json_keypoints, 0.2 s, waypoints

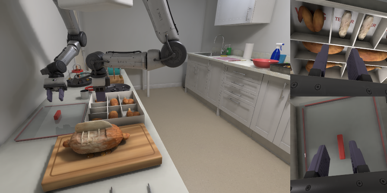R 193 -142 103, 50 48 -72, 70 -71 0, 40. L 94 70 117, -3 -3 -100, -73 -68 4, 38. Base. Camera 599 613 393, -80 -47 -36, -51 86 -1
{"right": {"points": [133.2, -199.7, 189.4, 172.1, -120.2, 103.0, 213.9, -163.0, 103.2]}, "left": {"points": [97.3, 73.4, 236.5, 72.4, 50.8, 117.8, 114.7, 90.0, 115.5]}, "base": [0.0, 0.0, 0.000]}

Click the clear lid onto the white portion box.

{"right": {"points": [137.8, -195.6, 185.9, 177.5, -116.6, 99.4, 218.9, -159.8, 99.6]}, "left": {"points": [98.5, 122.5, 266.3, 50.7, 82.2, 153.8, 118.2, 145.2, 141.2]}, "base": [0.0, 0.1, 0.000]}
